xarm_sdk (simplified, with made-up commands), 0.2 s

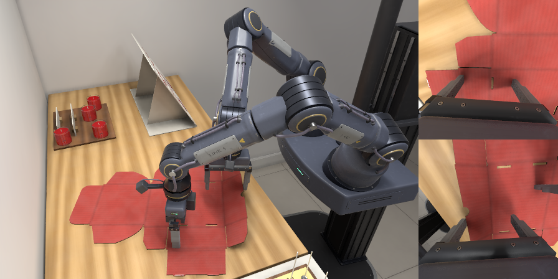R 438 94 47, 3 -1 -100, 98 -22 3, 101. L 597 183 15, 1 0 -100, -30 -95 0, 109. Base. Camera 668 789 726, -20 -79 -58, -97 24 0
right.set_servo_cartesian([438.4, 94.4, 47.3, 178.1, 0.1, 77.4])
right.set_gripper_position(784)
left.set_servo_cartesian([596.7, 183.4, 14.8, -179.8, -0.7, -17.5])
left.set_gripper_position(846)
base.move(0.0, 0.0, 0.0)

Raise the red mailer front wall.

right.set_servo_cartesian([427.2, 90.2, 40.8, 176.5, -0.4, 76.9])
right.set_gripper_position(773)
left.set_servo_cartesian([593.1, 184.4, 2.1, -177.4, 0.3, -18.0])
left.set_gripper_position(850)
base.move(0.0, 0.3, 0.0)
